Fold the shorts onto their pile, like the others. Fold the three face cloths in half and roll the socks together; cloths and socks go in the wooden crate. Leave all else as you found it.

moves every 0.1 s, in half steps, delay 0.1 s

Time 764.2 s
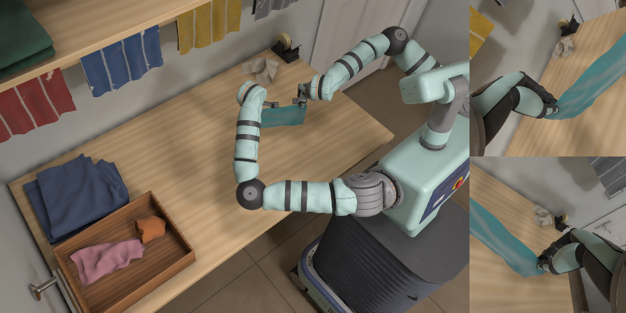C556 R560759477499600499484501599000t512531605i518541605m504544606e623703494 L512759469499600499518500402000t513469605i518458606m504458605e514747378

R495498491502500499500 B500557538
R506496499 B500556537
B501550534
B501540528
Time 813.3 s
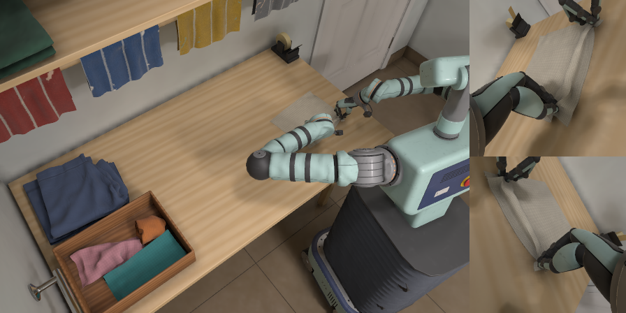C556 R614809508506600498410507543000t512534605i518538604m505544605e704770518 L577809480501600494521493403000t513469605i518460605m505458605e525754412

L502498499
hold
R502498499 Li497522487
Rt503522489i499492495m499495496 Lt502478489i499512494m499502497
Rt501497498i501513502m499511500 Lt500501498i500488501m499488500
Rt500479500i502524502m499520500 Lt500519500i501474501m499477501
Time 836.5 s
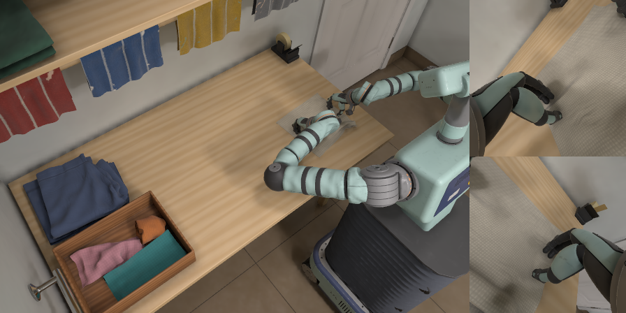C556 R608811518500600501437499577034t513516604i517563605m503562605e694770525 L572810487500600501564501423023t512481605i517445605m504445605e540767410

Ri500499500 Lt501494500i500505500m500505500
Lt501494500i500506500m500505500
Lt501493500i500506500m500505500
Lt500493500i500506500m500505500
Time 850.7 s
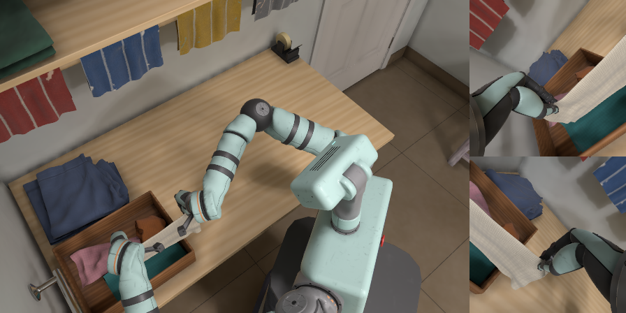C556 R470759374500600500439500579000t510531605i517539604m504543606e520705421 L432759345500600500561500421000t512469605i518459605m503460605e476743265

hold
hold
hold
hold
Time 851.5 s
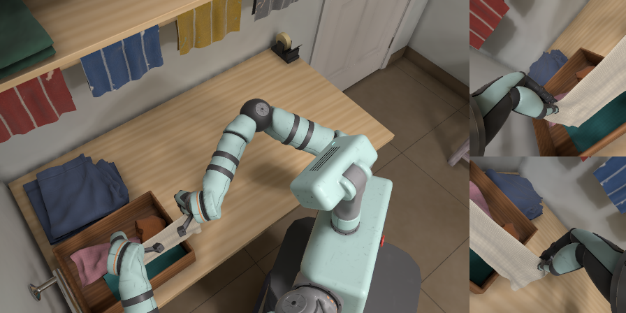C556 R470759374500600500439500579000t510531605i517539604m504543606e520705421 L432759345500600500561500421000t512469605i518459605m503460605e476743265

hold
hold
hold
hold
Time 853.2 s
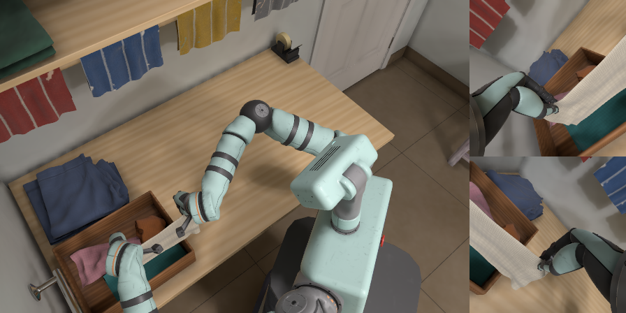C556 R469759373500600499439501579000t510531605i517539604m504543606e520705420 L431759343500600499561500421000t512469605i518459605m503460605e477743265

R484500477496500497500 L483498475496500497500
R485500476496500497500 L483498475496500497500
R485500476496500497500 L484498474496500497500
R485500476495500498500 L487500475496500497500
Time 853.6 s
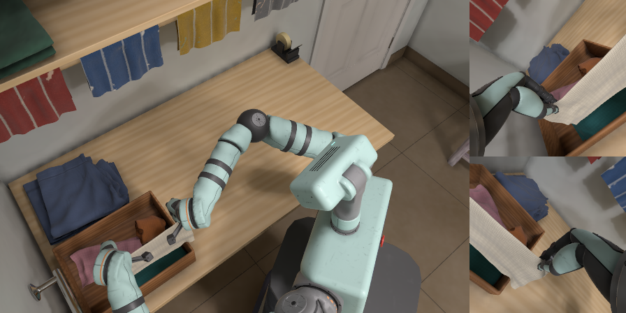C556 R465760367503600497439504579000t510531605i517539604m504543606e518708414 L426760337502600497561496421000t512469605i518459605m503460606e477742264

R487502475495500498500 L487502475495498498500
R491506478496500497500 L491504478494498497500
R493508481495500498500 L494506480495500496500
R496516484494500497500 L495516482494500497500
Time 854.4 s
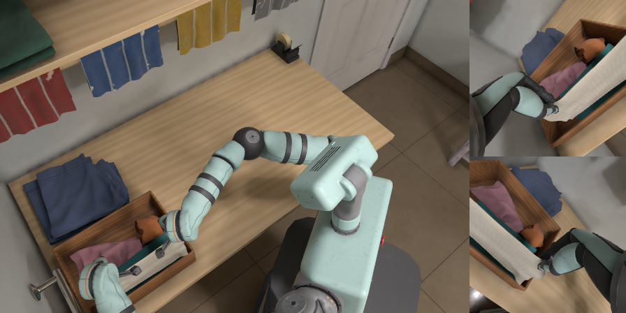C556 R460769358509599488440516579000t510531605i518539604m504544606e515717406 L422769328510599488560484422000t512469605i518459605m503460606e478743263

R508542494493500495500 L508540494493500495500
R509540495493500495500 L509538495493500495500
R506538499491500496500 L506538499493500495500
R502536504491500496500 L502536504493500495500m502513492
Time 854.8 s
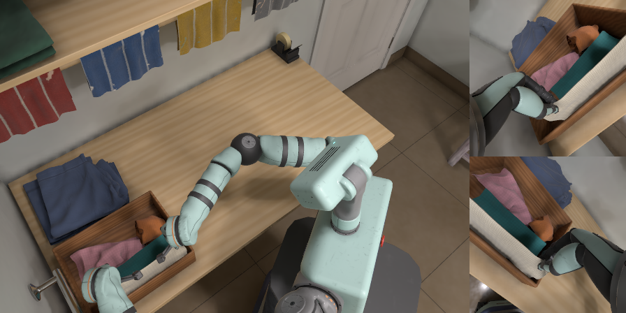C556 R461779356514597482441522578000t510531605i518539604m504544607e514724407 L423779326514597482560477423000t512469605i518459605m503460606e478746263

R497532511493500495500 L496532509491500496500
R490526519493500495500 L489524517491500496500
R484520526493500495500 L484520526493500495500
R483518527492500493500 L484518529492500493500
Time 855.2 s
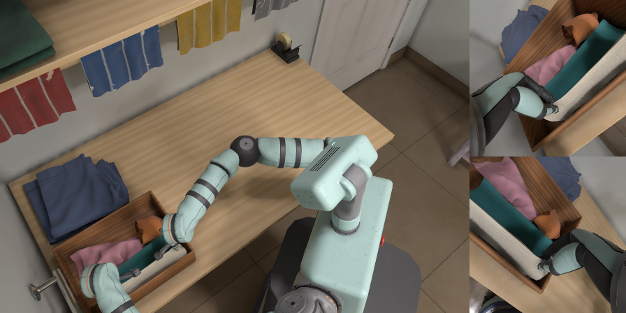C556 R459786359518596476442530576000t511532605i518539604m504544607e513730409 L421786329518595476558470425000t512469605i518459605m503459606e476749268

R483516527492500493500 L484516526490500494500
R485516524491500496500 L485514524491500496500
R488516520491500496500 L488514520494500497500
R490514519493500495500 L489516517494500497500i496524486
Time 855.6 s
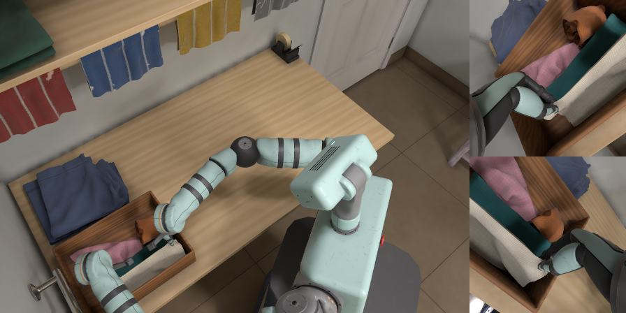C556 R455791364523593470444537574000t511532605i518539604m504544607e513735412 L417790334523593470557462427000t512469605i518459605m503459606e473750279

R491516518495500496500 L490514516494500497500
R492514515494500497500 L492514515494500497500
R495512512494500497500 L495512512494500497500
R499506507 L499506507
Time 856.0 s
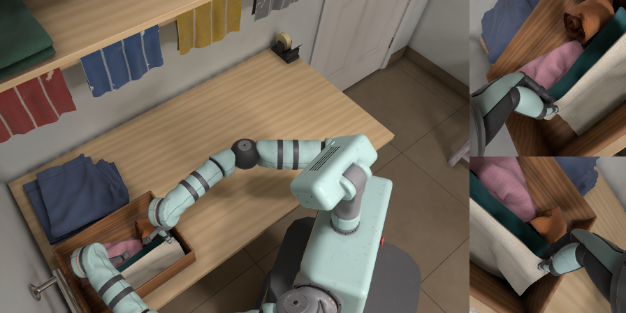C556 R453794367526590465445543572000t511532605i518539604m504544607e514739413 L415795337526590466555457429000t512468605i518459605m503459606e471751287

R504500503 Lt505465480
hold
hold
hold
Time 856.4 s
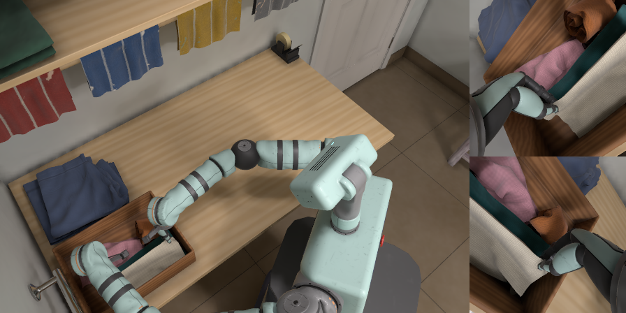C556 R453795368526590465445544571000t511532605i518539604m504544607e514740413 L414795338527590465555456429000t512468605i518459605m503459606e471751290

hold
R504496503
L505494502
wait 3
R501498506 L500500504499500498500
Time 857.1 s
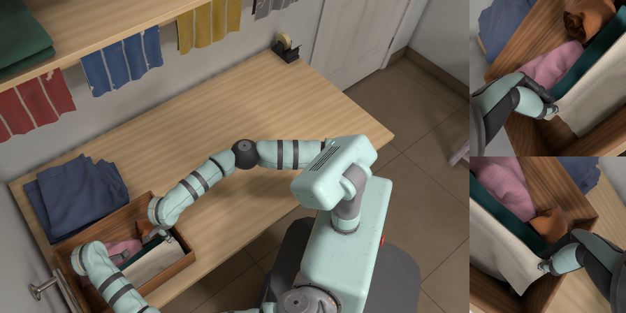C556 R453795368526590465445544571000t511532605i518539604m504544607e514740413 L414795338527590465555456429000t512468605i518459605m503459606e471751289

R497502511499500498500 L496506509496500497500
R493506513496500497500 L495510512496500497500
R494506514496500497500 L495512512496500497500
R496506513496500497500 L495512512496500497500
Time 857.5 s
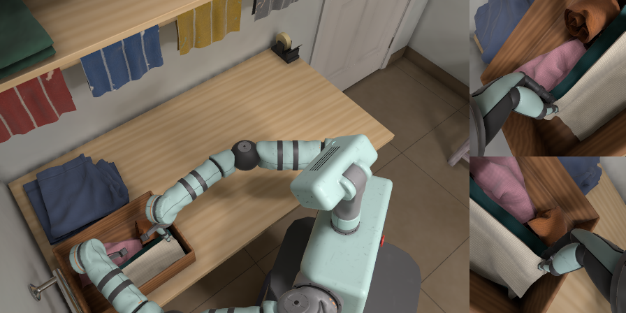C556 R451796370528589464446545571000t511532605i518539604m504544607e514741412 L413797339529589464554454430000t512468605i518459605m503459606e470751294

R497508511 L495514512494500497500
R498508510497500499500 L496516509494500497500
R497508508496502497500 L497514508495500498500
R499508507 L501512506
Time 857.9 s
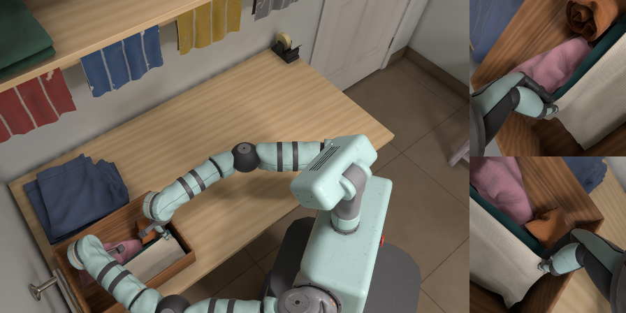C556 R450799372529588462447548570000t511532605i518539604m504544607e514743412 L411801342532586461553449432000t512468605i518459605m503459606e470750303

R503506505497500499500 L502508504497502499500
R504502503 L504504503
hold
hold
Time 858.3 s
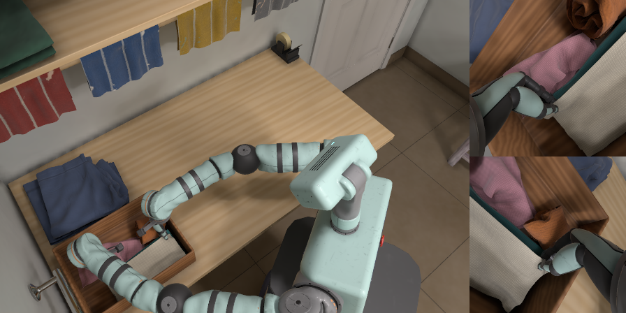C556 R449801373530587460448550569000t511532605i518539604m504544607e514744411 L410804343532585458552447432000t512468605i518459605m503459606e471750309

hold
hold
hold
L510494497
hold
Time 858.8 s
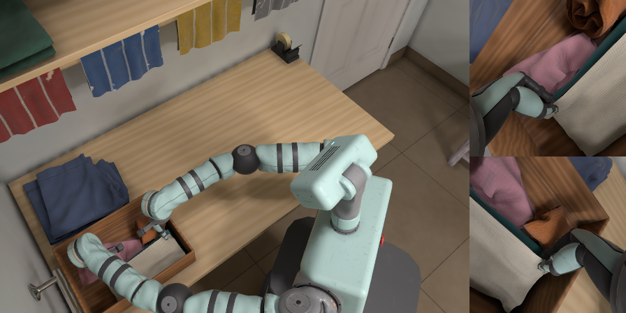C556 R449801373530587460448550569000t511532605i518539604m504544607e514744411 L410804343532585458552448432000t512468605i518459605m503459606e471750309

hold
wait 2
Rt507535480
Rt505528486i498486492m500490493 Lt504473487i497517491m501508495
Rt503510496i500503500m500501497 Lt502491496i499501498m501495499
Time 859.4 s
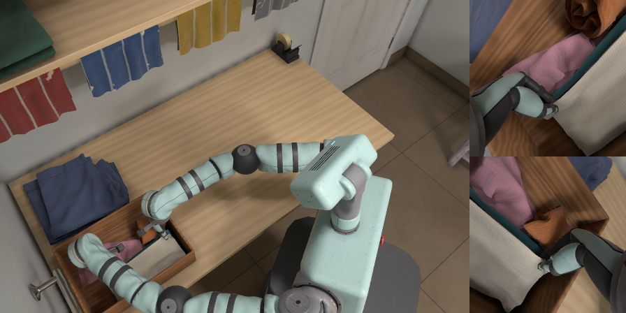C556 R449801373530587460448550569000t511532605i518539604m503544607e514744411 L411804343532585458552448432000t512468605i518459605m503459606e471750307

Rt502495500i500514502m501511500 Lt501506499i499488500m500488500
Rt502491500i500514500m501512500 Lt501509500i499485501m501487500
Rt502488500i499513499m502511500 Lt500511500i499486499m501488499
Rt501494501i500506500m501504500 Lt500506501i500494500m501494500
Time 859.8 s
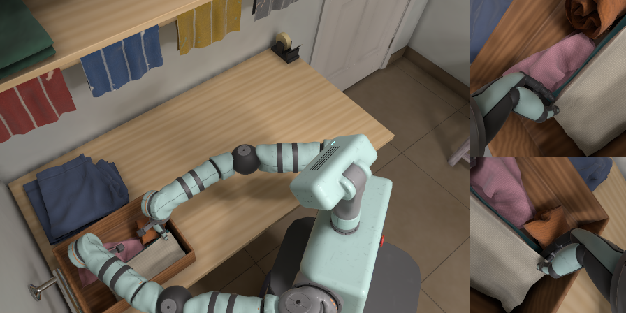C556 R449801373530587460448550569013t512527604i518552605m503553605e514744411 L411804342532585458552448432014t513473604i517446606m503447606e471750307

Rt500498500i500501500m501500500 Li500500499m501498500
Lm500501500
Rt500501500 Li500501500
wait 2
R501486506 L500486509
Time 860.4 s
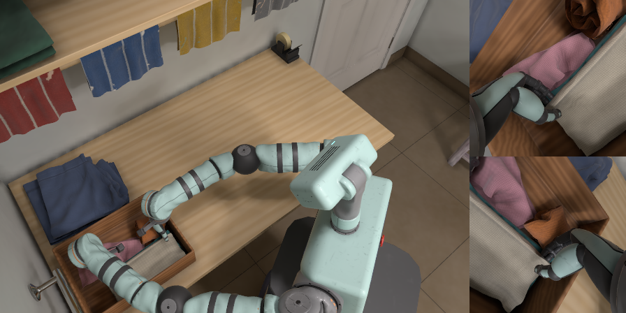C556 R449801373530587460448550569018t513524605i518555605m504555605e514744411 L411804342532585458552448432021t513478605i517444605m503444605e471750308

R497474511 L495478516503498501500
R495466512501498502500 L496470518505498504500
R497462511505498504500 L498464514505500506500
R499462507507498505500 L505462509508500507500
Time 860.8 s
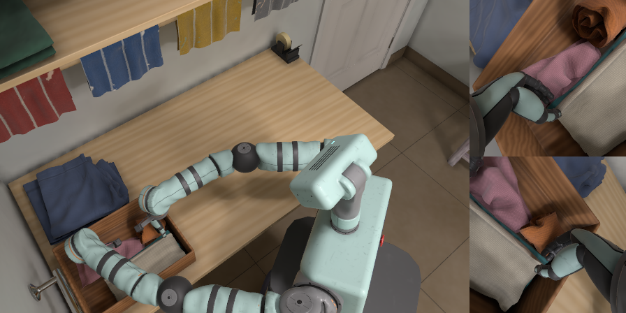C556 R447796375530587461447549569018t513524605i518555605m504555605e514742411 L408799346531587461553450432021t513477605i517444605m503444605e471747312

R503468505508498507500 L509466504509500509500
R504480503 L509478500
L507492501503500501500
R504496503 L505496502
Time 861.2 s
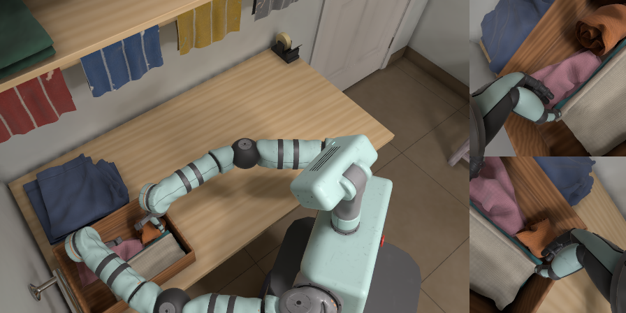C556 R447791375527590465444544571018t513524605i518555605m504555605e514738413 L409794347527590465555456429021t513477605i517444605m503444605e470747305

hold
R505494502501498502500t500497500i500503500m500503500 L505494502t500503500i500497500m500497500
R509478504505496504500t500491500i500509500m500509500 L508488507505498504500t500508500i500492500m500491500
R512462510507496505500t500489500i500510500m500511500 L511480517509496509500t500509500i500491500m500491500
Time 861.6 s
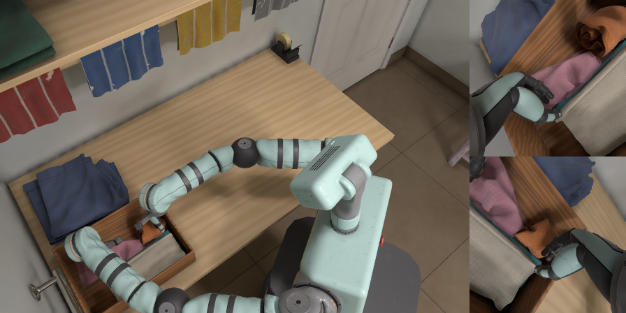C556 R447790376527590466443543570021t513523605i518556605m504556605e514738413 L409794347527590466555457429023t513479605i517443605m503443605e470747305

R515454512508494507500t500492500 L511476521515496512500m500493500
R519452515511492508500 L511478526516496514500
R525454518512492510500 L511484530516496514500
R533456524513490511500 L510490536519494515500
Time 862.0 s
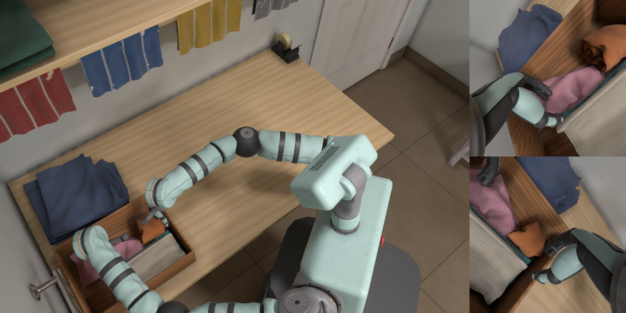C556 R450781379523594475438534570039t513514605i518565605m504566605e514733419 L410790353519595477561470427039t513486605i517435605m503434605e470749298

R541460531514486513500 L511496542520494517500
R550466535514484513500 L511502544520494517500
R555474537514484513500 L510506536517494516500
R554482539514484513500 L507506526516496514500
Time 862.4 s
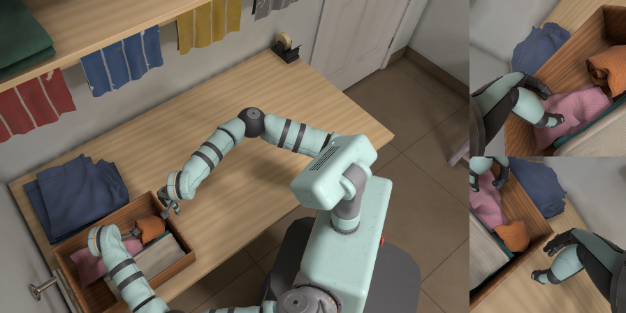C556 R459773386514598487427519566040t513513605i518565605m504566605e518726432 L411791362507599491567489427040t513487605i517435605m503434605e471754294

R553488540511484512500 L506508515512498510500
R550494539507486510500 L504510507507498505500
R544498538506488508500 L502510504505498504500
R541498535508488507500 L504510503505498504500
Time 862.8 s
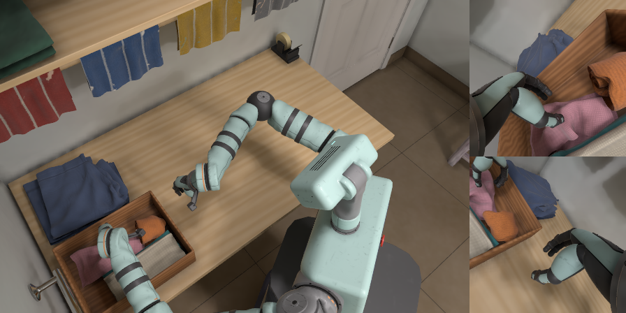C556 R469772395505600495419507558040t513513605i518565605m504566605e525723446 L411794365501600499569499428040t513487605i517435605m503434605e472758292

R536498531508490507500 L505508502
R531498525505492506500 L504506498502498504500
R519498515
L502498499
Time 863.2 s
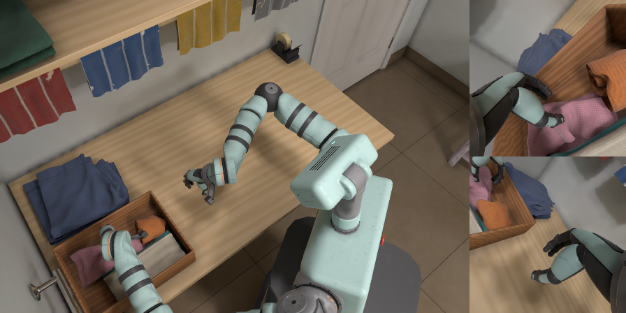C556 R476772401500600500415500552040t513513605i518565605m504566605e531723454 L412796366498600501570502429040t513487605i517435605m503434605e473760290

hold
hold
L503496501
hold
R502496499 L501496502
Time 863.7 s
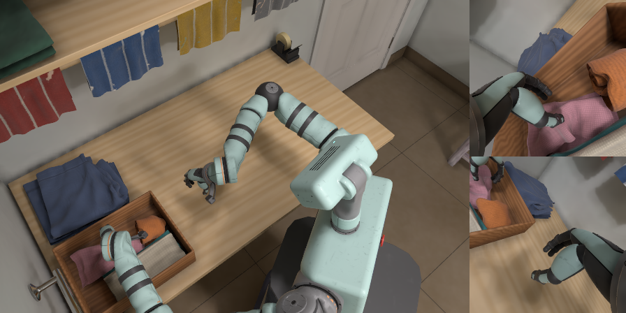C556 R476772401500600500415500553040t513513605i518565605m504566605e532723455 L411796366498600501570502429040t513487605i517435605m503434605e473760290

hold
hold
hold
Lt498513500i501510501m500511501
Lt497516500i501508501m500510501
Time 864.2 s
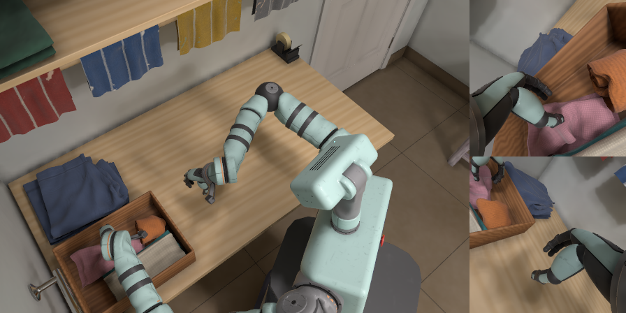C556 R476772401500600500415500553040t513513605i518565605m504566605e532723455 L411796366498600501570502429040t513487605i517435605m503434605e473760291

Li500509500m500511500
Li500509499m500509499
Lm500506499
hold
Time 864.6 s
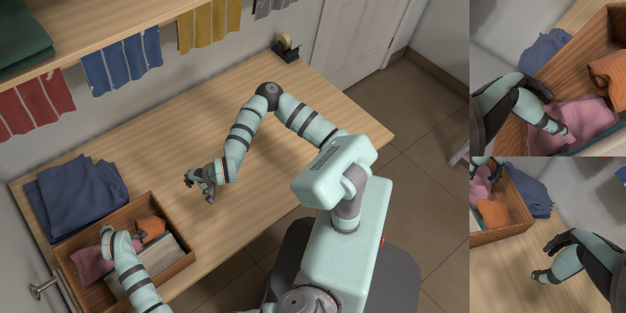C556 R476772401500600500415500553040t513513605i518565605m504566605e532723455 L411796366498600501570502429043t510502605i518445606m503447606e473760291

hold
hold
hold
L497504499500494500500
L492512497500488500500
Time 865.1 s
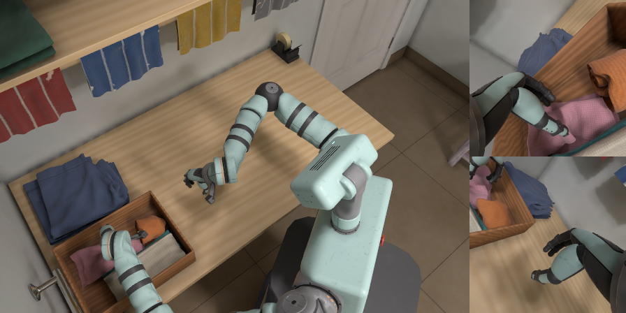C556 R476772401500600500415500553040t513513605i518565605m504566605e532723455 L411796366498600501570502429040t510503605i518450605m503450605e473760291

L493518495501484502500
L495520496501482502500
L499522498500488500500
L502524499
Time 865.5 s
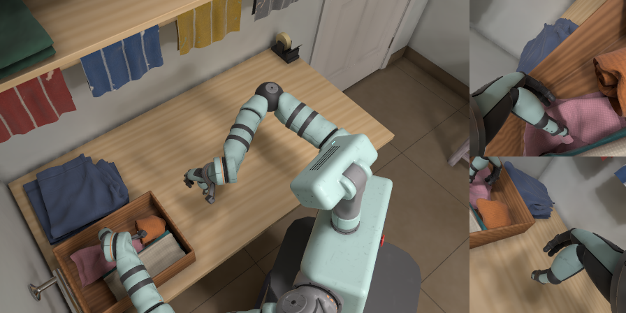C556 R476772401500600500415500553040t513513605i518565605m504566605e532723455 L409800365498600502578503437040t510503605i518450605m503450605e474762291

L502522499
L502516499
L503506501
hold
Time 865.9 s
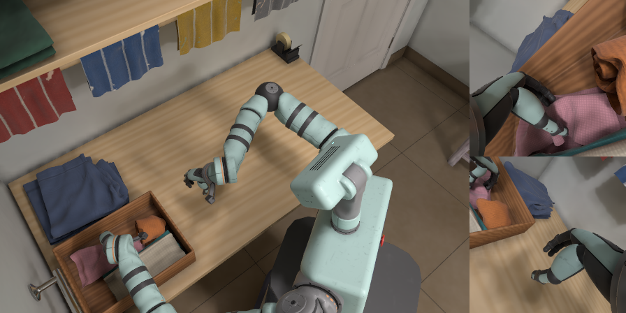C556 R476772401500600500415500553040t513513605i518565605m504566605e532723455 L409806365498600501579502438040t510503605i518450605m503450605e475764292

hold
L504498498
L504504498
L503510501
L503506501
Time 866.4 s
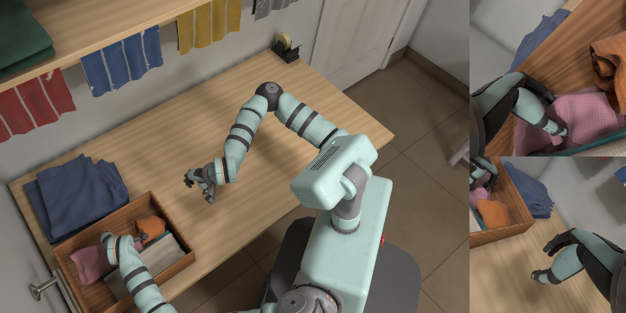C556 R476772401500600500415500553040t513513605i518565605m504566605e532723455 L409807365498600502579503438040t510503605i518450605m503450605e475765292

L502502499
L502500499
L503502501
L503502501
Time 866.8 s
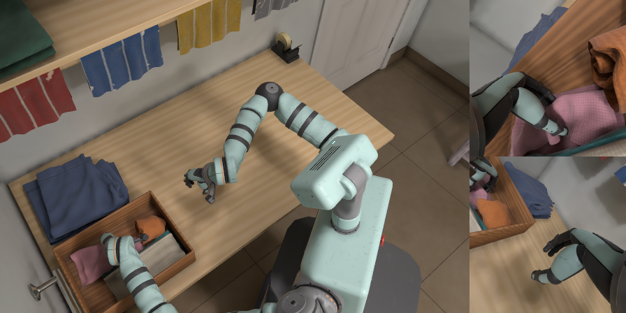C556 R476772401500600500415500553040t513513605i518565605m504566605e532723455 L409808365498600501579503438040t510503605i518450605m503450605e475766293

L504502498
R502498499
L502502499
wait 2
Li500493500m500494501
